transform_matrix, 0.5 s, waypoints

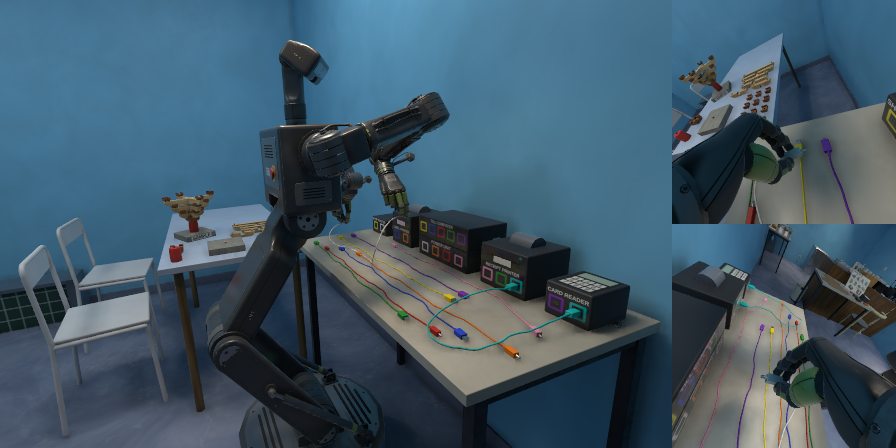R 348 -54 190, 15 -10 -98, -30 -95 5, 6, tips 14 36 124, 25 57 126, 7 57 125, -10 43 56, -22 42 51. L 301 332 95, 15 11 -98, 32 -94 -6, 6, tips 15 -37 124, 23 -59 126, 6 -57 124, -10 -43 56, -22 -41 51. Base. Camera -278 -1049 444, 35 91 -24, 93 -37 -5
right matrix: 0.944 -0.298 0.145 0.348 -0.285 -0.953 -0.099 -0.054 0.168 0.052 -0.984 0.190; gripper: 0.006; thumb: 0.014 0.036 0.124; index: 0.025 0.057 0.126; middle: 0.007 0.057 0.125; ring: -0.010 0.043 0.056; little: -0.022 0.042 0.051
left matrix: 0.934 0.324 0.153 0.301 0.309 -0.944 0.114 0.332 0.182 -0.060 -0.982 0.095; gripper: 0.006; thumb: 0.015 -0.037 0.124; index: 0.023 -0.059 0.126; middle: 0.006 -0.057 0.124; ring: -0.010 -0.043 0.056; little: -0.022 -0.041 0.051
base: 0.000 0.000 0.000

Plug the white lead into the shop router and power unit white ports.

right matrix: 0.968 -0.201 0.152 0.345 -0.190 -0.978 -0.085 -0.039 0.166 0.054 -0.985 0.190; gripper: 0.000; thumb: 0.017 0.056 0.117; index: 0.022 0.045 0.122; middle: 0.006 0.049 0.121; ring: -0.010 0.043 0.055; little: -0.021 0.041 0.052
left matrix: 0.959 0.233 0.159 0.294 0.218 -0.970 0.105 0.329 0.178 -0.066 -0.982 0.071; gripper: 0.000; thumb: 0.018 -0.061 0.113; index: 0.021 -0.044 0.120; middle: 0.005 -0.048 0.119; ring: -0.011 -0.042 0.057; little: -0.021 -0.041 0.051
